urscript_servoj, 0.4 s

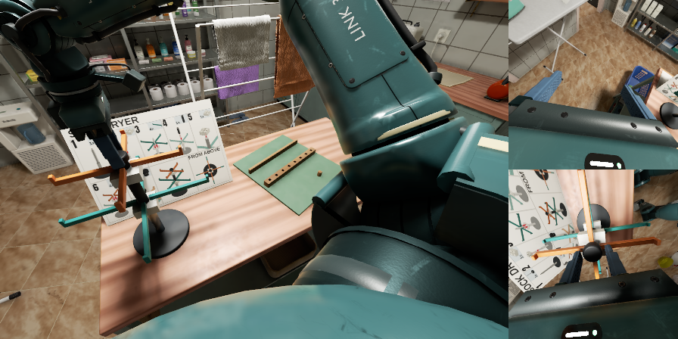R joints 130 13 -130 82 -46 73 153, 500 -77 299, 1 0 -100, -96 26 -1, 42. L joints 58 122 -54 138 -108 43 47, 374 445 328, 76 14 -63, 18 -98 0, 110. Torso joints 472. Base. Head -43 44. Camera 88 -57 555, 53 -50 -69, -69 -73 0
servoj([2.2634, 0.2217, -2.2697, 1.4313, -0.8016, 1.2671, 2.6759]) # right
rq_move(157) # right
servoj([1.0205, 2.1208, -0.9381, 2.4024, -1.8870, 0.7567, 0.8279]) # left
rq_move(0) # left
set_torso([0.472])
set_base([0.000, 0.000, 0.0000])
set_head([-0.7591, 0.7599])

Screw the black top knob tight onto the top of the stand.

servoj([2.2084, 0.2682, -2.1817, 1.4374, -0.8886, 1.3117, 2.2385]) # right
set_base([0.000, 0.000, 0.0001])
